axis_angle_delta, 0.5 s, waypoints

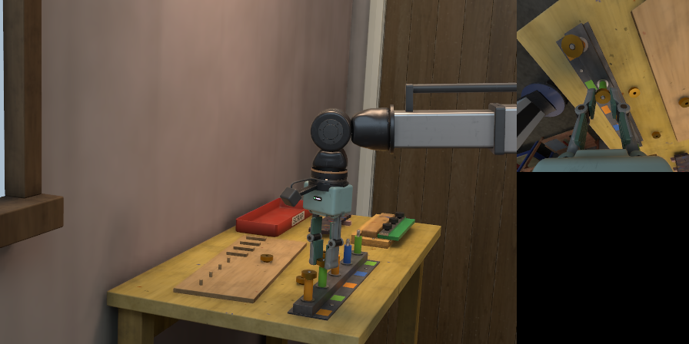R 778 170 850, 0 0 -100, 91 -40 0, 23. Camera 415 1450 1220, 35 -92 -17, -93 -37 4

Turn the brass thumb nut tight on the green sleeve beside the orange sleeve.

position: 0.0 0.0 0.1; rotation: 0.01 0.03 -1.00 1.0; gripper: 3.9
